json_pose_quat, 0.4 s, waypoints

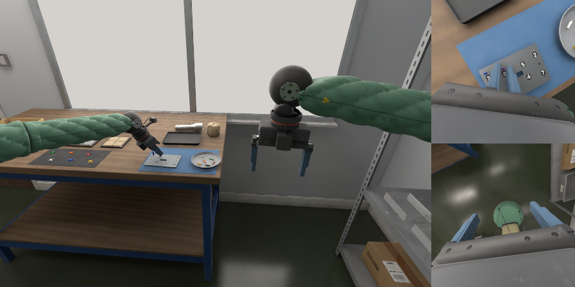R 639 -49 230, 0 0 -100, 0 -100 0, 110. L 970 448 31, 41 -28 -87, -57 -82 0, 13. Camera 154 20 552, 87 17 -47, 19 -98 0
{"right": {"position": [0.639, -0.049, 0.230], "rotation": [0.001, 1.000, 0.000, -0.001], "gripper": 0.110}, "left": {"position": [0.970, 0.448, 0.031], "rotation": [0.076, 0.922, -0.290, 0.246], "gripper": 0.013}}

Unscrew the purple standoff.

{"right": {"position": [0.640, -0.049, 0.230]}, "left": {"position": [0.972, 0.448, 0.029], "rotation": [0.151, 0.784, -0.564, 0.209]}}
